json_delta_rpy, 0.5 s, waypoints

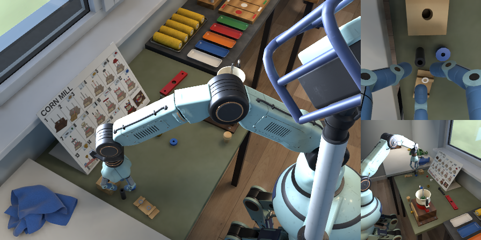R 490 342 96, -1 -1 -100, -50 -86 1, 28, tips 0 -22 146, 19 11 146, -19 11 146. Base. Camera 20 762 1190, 31 -54 -78, -86 -50 0

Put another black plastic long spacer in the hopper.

{"arm": {"position": {"x": 0.2, "y": 0.8, "z": -43.4}, "rotation": {"roll": 0.3, "pitch": -0.3, "yaw": 0.8}, "grip": 0.19, "index": {"index_x": 0.0, "index_y": 0.1, "index_z": 0.0}, "middle": {"middle_x": -0.1, "middle_y": 0.1, "middle_z": 0.0}}, "base": {"forward": 0.1, "left": 0.0, "turn_left": 0.0}}
